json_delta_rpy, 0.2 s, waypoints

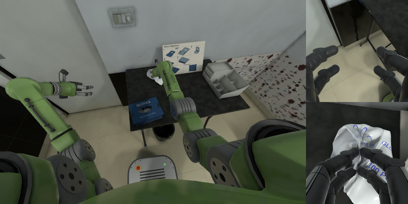R 798 -104 806, 64 18 -75, 27 -96 0, 0, tips 19 -3 148, 18 11 148, -18 7 148, -18 -8 148. L 558 345 951, 61 -29 -73, -43 -90 0, 60, tips 18 38 146, 18 -38 147, -18 -38 147, -18 38 147. Base. Head -7 56. Camera 105 -8 1418, 55 -7 -83, -12 -99 0

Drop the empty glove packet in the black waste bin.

{"right": {"position": {"x": -9.4, "y": 1.4, "z": 44.8}, "thumb": {"thumb_x": -0.6, "thumb_y": 26.9, "thumb_z": -16.9}, "index": {"index_x": 0.0, "index_y": -37.3, "index_z": -22.8}, "middle": {"middle_x": 0.0, "middle_y": -35.8, "middle_z": -23.8}, "ring": {"ring_x": 0.0, "ring_y": 36.4, "ring_z": -23.8}}, "left": {"position": {"x": -0.4, "y": 0.0, "z": 0.1}, "index": {"index_x": 0.0, "index_y": -0.1, "index_z": -0.1}, "middle": {"middle_x": 0.0, "middle_y": -0.3, "middle_z": 0.0}, "ring": {"ring_x": 0.0, "ring_y": -0.3, "ring_z": 0.0}}, "head": {"pan": 0.2, "tilt": 0.0}}
